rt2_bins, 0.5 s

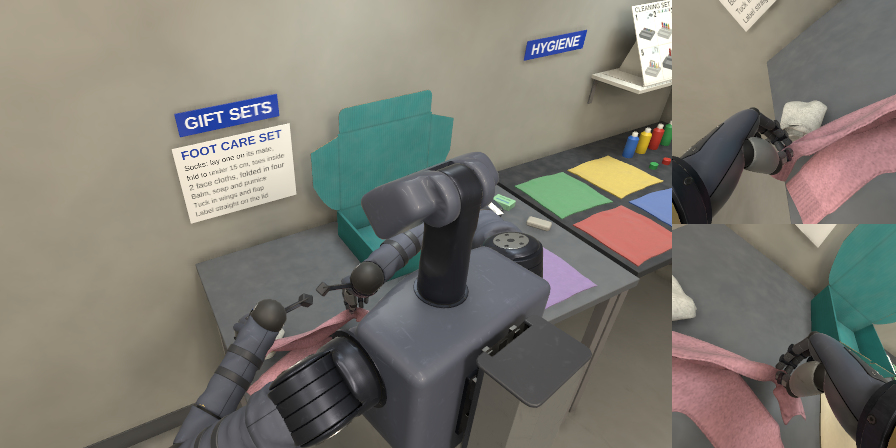R 426 -124 888, -1 0 -100, 91 -42 -1, 0, tips 16 44 122, 21 58 125, 5 57 124, -12 53 122, -27 55 109. L 465 126 894, 0 1 -100, -100 4 1, 1, tips 17 -42 123, 21 -58 125, 4 -58 124, -13 -54 122, -28 -56 109. Base. Camera -282 430 1809, 66 -48 -58, -61 -79 -3

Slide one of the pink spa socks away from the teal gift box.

0 125 129 116 128 128 128 254 128 128 128 128 128 128 128 128 128 128 128 128 128 128 128 126 129 115 128 128 128 255 128 128 128 128 128 128 128 128 128 128 128 128 128 128 128 128 128 128
